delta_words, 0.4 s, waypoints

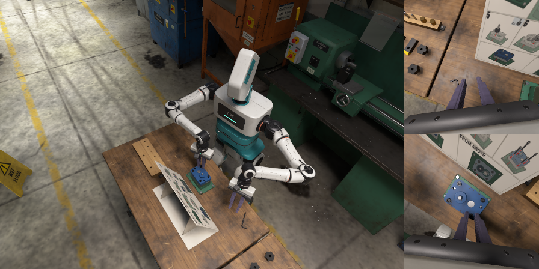R 49 1333 935, 0 100 0, -87 0 50, 18. L 225 1311 650, -17 94 -29, -86 0 52, 32. Base. Camera 2310, 3 75 66, 100 -4 0

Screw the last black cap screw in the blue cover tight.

R up 1 ccw 55 L right 0 cw 1 B500500500
